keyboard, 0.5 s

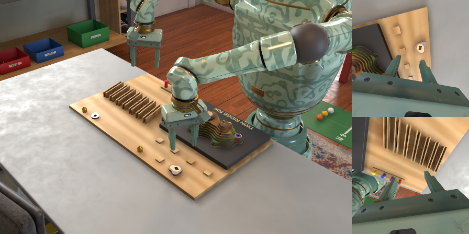R -88 613 1230, 0 100 0, -99 0 13, 71. L 40 666 858, 1 100 -1, -94 1 -33, 50. Base. Camera 755, 2 56 83, 100 -3 0

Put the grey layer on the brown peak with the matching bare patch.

L> a13 f16 s28 q9
